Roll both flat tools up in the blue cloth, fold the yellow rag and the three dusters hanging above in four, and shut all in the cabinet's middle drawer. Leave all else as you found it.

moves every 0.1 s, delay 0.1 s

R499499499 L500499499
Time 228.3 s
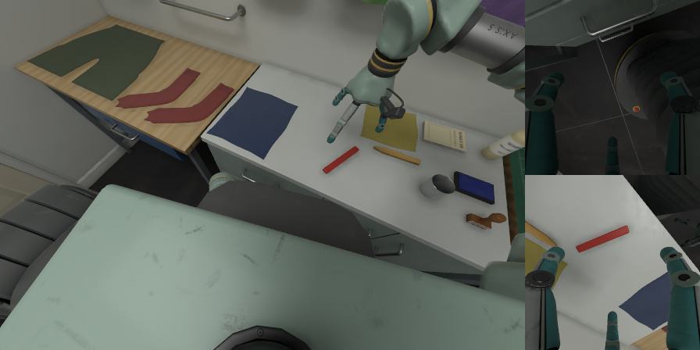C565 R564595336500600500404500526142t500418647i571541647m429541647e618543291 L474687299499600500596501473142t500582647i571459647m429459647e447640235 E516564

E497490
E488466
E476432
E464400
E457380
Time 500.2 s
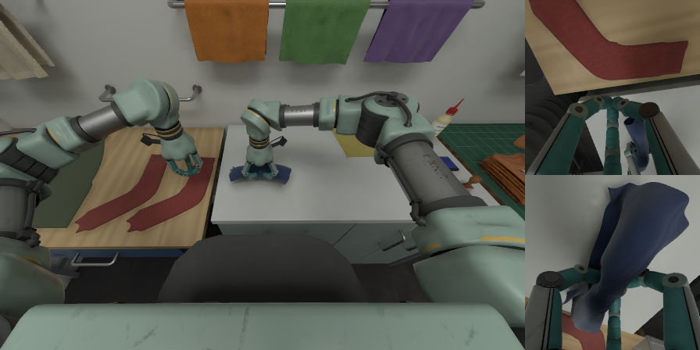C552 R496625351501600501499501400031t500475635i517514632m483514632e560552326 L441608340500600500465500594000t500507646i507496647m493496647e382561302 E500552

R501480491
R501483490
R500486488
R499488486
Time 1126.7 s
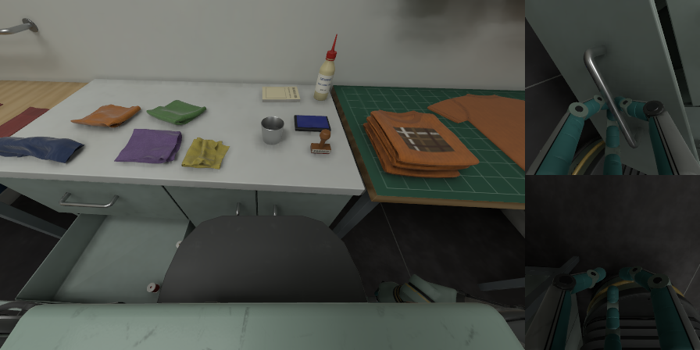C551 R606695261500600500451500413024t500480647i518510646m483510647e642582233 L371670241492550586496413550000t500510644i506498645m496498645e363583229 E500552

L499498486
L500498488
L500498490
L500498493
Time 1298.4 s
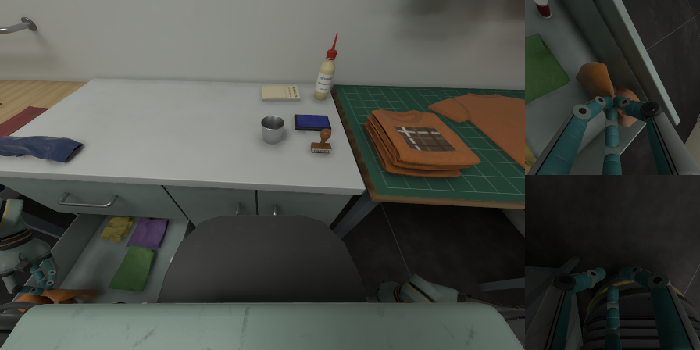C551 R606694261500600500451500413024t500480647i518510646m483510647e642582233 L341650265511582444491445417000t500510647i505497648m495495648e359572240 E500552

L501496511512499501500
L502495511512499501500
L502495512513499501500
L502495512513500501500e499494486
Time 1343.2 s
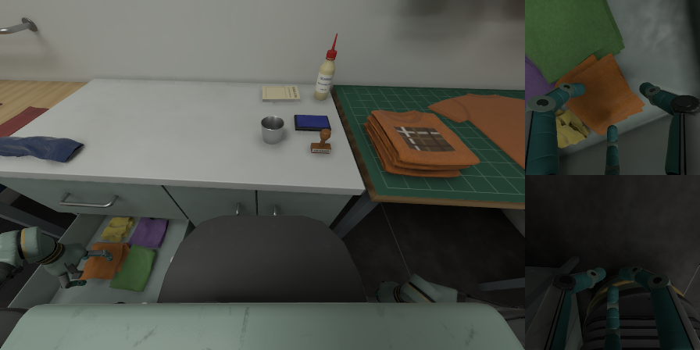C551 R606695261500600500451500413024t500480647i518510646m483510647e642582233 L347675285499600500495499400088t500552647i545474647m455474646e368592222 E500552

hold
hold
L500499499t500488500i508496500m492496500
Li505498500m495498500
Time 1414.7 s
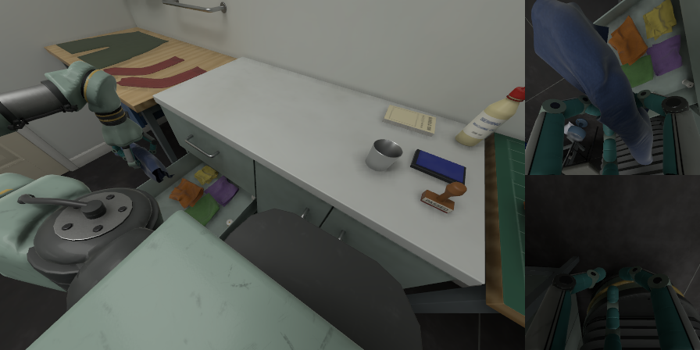C552 R604695191500600500410500457024t500480647i518510646m483510647e617583148 L402608344495600493561509579024t500525635i513487631m488488631e372541286 E534552

L493526489e499507498
L493526490497500501500e499507499
L493526491497500502500
L493527491497500503500
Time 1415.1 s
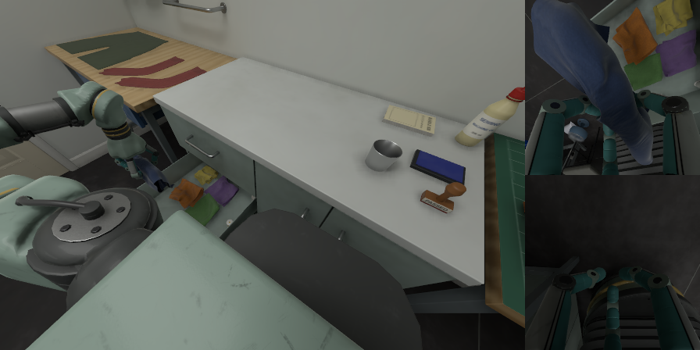C552 R604695191500600500410500457024t500480647i518510646m483510647e617583148 L400617341493599491561512578024t500525635i513487631m488488631e372543286 E534552

L493527491497500503500
L493527491497500503500
L493527491497500503500
L494526491497500503500
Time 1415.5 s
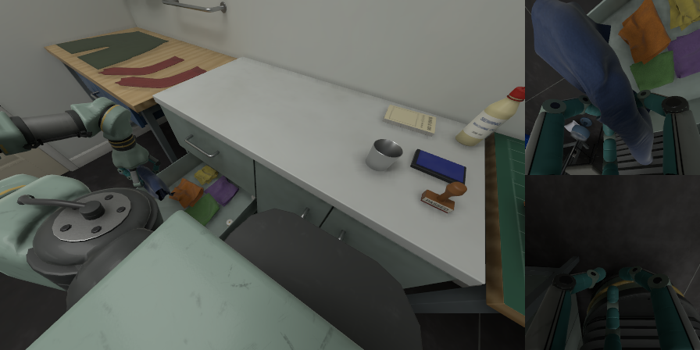C552 R604695191500600500410500457024t500480647i518510646m483510647e617583148 L397626338490599487560517578024t500525635i513487631m488488631e373544288 E534552

L494527491497500503500
L493527491496500503500e502508509
L493527491496500503500
L494527492497500503500
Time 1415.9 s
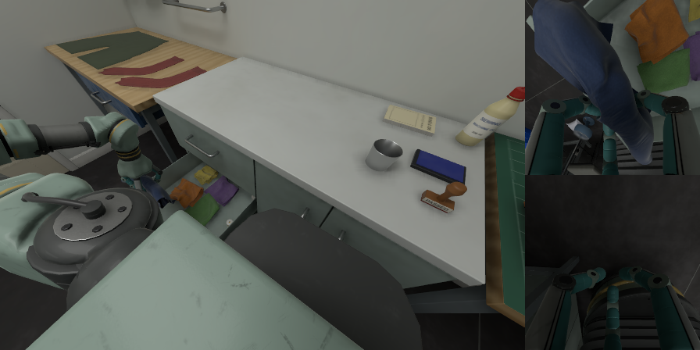C552 R604695191500600500410500457024t500480647i518510646m483510647e617582148 L395636335486598483560522577024t500525635i513487631m488488631e373546291 E534552

L495527493497500503500
L495527493497500502500
L495526493497500502500
L495525493497500502500
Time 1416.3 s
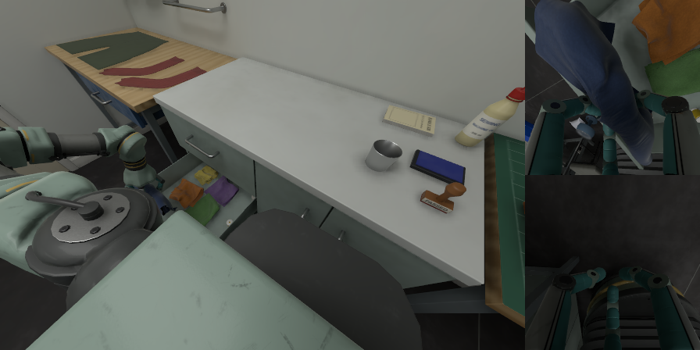C552 R604696191500600500410500457024t500480647i518510646m483510647e617583148 L393645333484596479559527576024t500525635i513487631m488488631e375548296 E534552

L496524493498500502500
L496523494498500502500
L496521495498500502500
L496520496
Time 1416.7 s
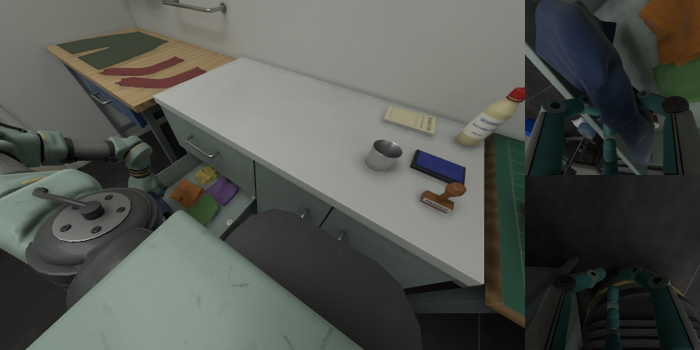C552 R604696191500600500410500457024t500480647i518510646m483510647e617583148 L392653331482595476559530575024t500525635i513487631m488488631e376550299 E534552

L497518496499500501500
L497516496499500501500
L498514496499500501500
L498512497499500501500
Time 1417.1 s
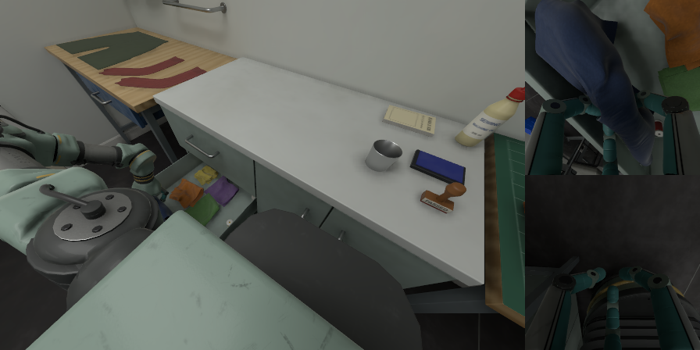C552 R604696191500600500410500457024t500480647i518510646m483510647e617583148 L391659330480595475558532575024t500525635i513487631m488488631e379551304 E534552

L498510497
L498508498
L499506498500500501500
hold
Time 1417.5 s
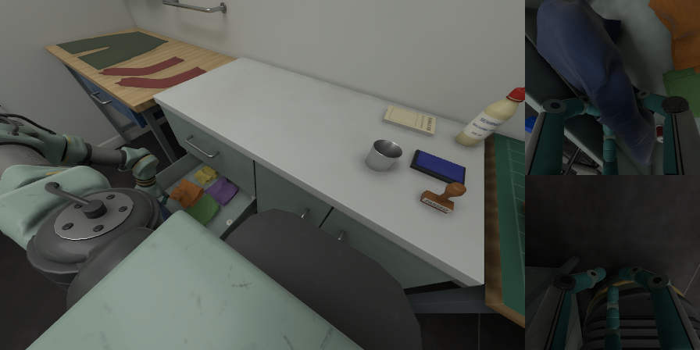C552 R604696191500600500410500457024t500480647i518510646m483510647e617583148 L390664329479594473558534574024t500525635i513487631m488488631e380553307 E534552

L500501499
hold
hold
hold
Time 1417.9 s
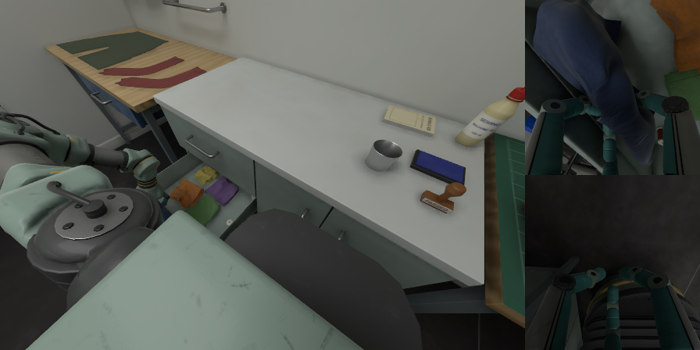C552 R604696191500600500410500457024t500480647i518510646m483510647e617583148 L390665329479594474558534574024t500525635i513487631m488488631e381553308 E534552

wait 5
L500499499
L499501499
L498503498
L497505497
L497506496
L497508495
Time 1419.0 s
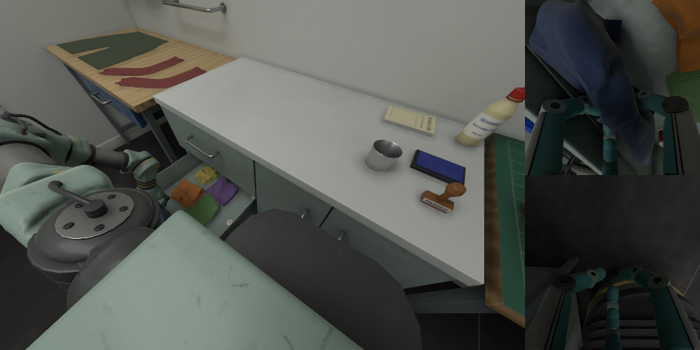C552 R604696191500600500410500457024t500480647i518510646m483510647e617583148 L390666328479594473558534574024t500525635i513487631m488488631e381553308 E534552

L498509496
L498509497
L499509499500501499500
L500508500501503498500
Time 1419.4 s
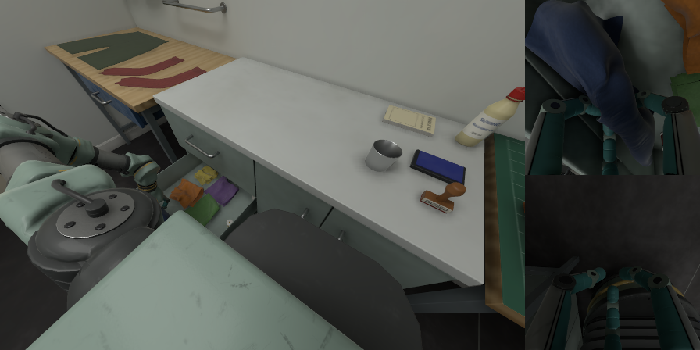C552 R604696191500600500410500457024t500480647i518510646m483510647e617583148 L389669327479594473558534574024t500525635i513487631m488488631e382554310 E534552

L502508502501505497500
L502507503501505497500
L503507504501505497500
L504506505502505497500
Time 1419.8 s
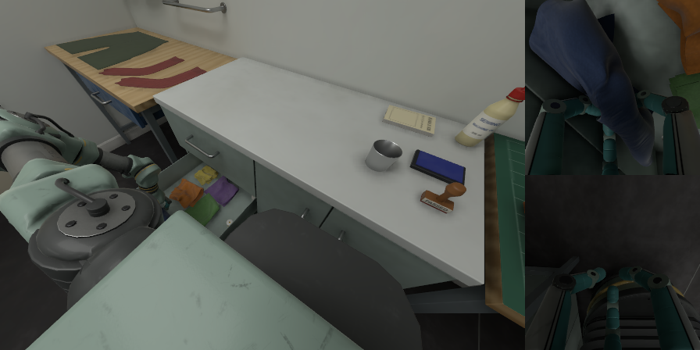C552 R604696191500600500410500457024t500480647i518510646m483510647e617583148 L390673328481595475563531571024t500525635i513487631m488488631e384555313 E534552

L505506505502505497500
L505506506501505497500
L505506506501505497500
L505506506501505497500
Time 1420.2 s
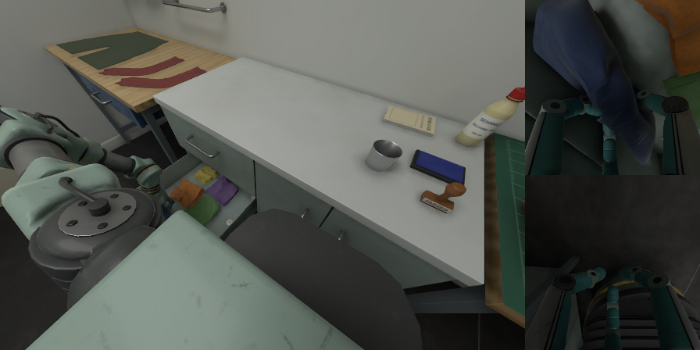C552 R604696191500600500410500457024t500480647i518510646m483510647e617583148 L391675330482596477568528568024t500525635i513487631m488488631e385556315 E534552

L505505506502505497500
L504505505
L504504505503501498500
L503504504503498498500
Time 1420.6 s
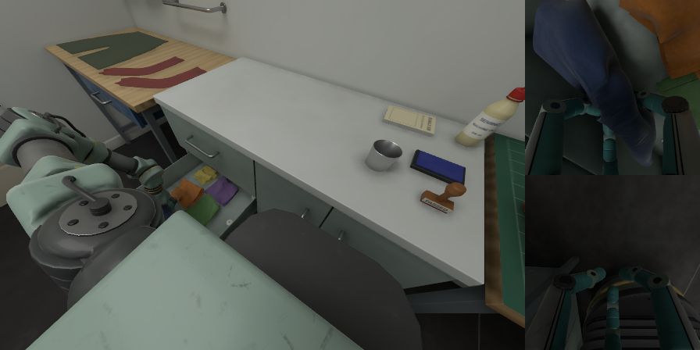C552 R604696191500600500410500457024t500480647i518510646m483510647e617583148 L393677332484597479571526566024t500525635i513487631m488488631e386557316 E534552

L503504504504497498500
L503504504504496498500
L503504504504496498500
L503504504504495498500
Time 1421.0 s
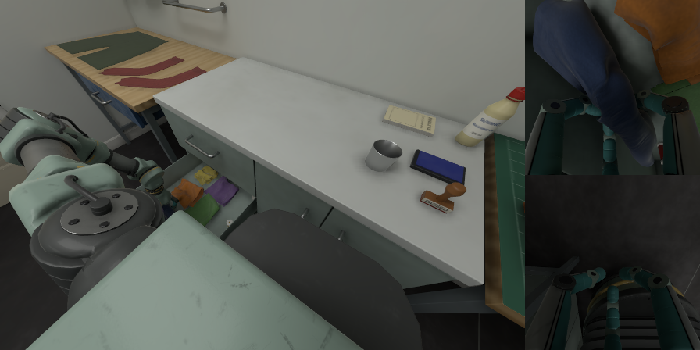C552 R604696191500600500410500457024t500480647i518510646m483510647e617583148 L394679334487598483569521569024t500525635i513487631m488488631e387558317 E534552

L502504503504495498500
L502504503504495498500
L502504503504496498500
L503503503504496498500
